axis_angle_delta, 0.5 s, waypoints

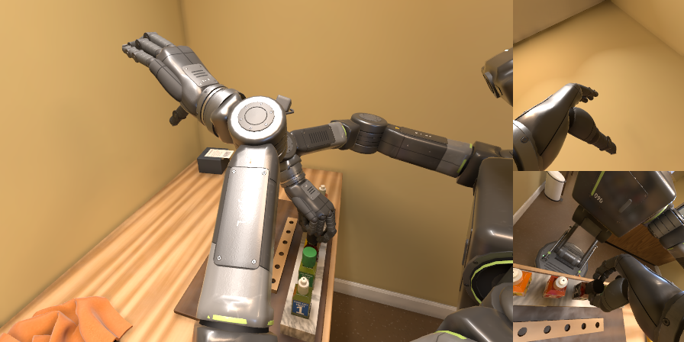R 388 84 141, 0 0 -100, -100 2 0, 28, tips 15 25 124, 24 69 125, 6 68 126, -10 40 66, -21 39 60. L 604 276 488, 94 0 -34, -34 0 -94, 96, tips 15 12 123, 21 -106 124, 4 -106 125, -13 -107 122, -28 -104 102. Camera 199 528 574, 55 -68 -49, -78 -62 -2

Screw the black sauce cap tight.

right position: 0.0 -0.1 -0.1; rotation: -0.65 -0.40 -0.65 0.5; gripper: 0.9; thumb: 0.0 0.6 -0.1; index: 0.0 -0.5 0.0; middle: 0.0 -0.6 -0.1; ring: 0.0 0.0 -0.1; little: 0.0 0.0 0.0
left position: 0.0 -0.1 0.0; rotation: 0.77 0.53 -0.34 0.1
